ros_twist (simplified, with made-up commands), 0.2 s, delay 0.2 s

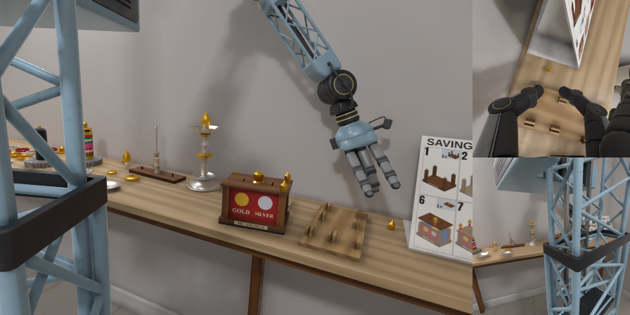R 477 -646 129, -14 -43 -89, -99 13 9, 28, tips 0 -27 176, 30 125 157, 0 25 178, -30 125 157. Base. Camera -333 -328 363, 97 7 -23, 9 -99 6

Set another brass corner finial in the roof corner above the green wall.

twist: {linear: {x: -0.022, y: -0.127, z: -0.105}, angular: {x: -0.09, y: 0.04, z: -0.58}}
gripper: {position: 0.028}
thumb: {thumb_x: 0.000, thumb_y: 0.000, thumb_z: 0.000}
index: {index_x: 0.000, index_y: 0.000, index_z: 0.000}
middle: {middle_x: 0.000, middle_y: 0.000, middle_z: 0.000}
ring: {ring_x: 0.000, ring_y: 0.000, ring_z: 0.000}
cmd_vel: {linear: {x: 0.000, y: 0.000}, angular: {z: 0.00}}
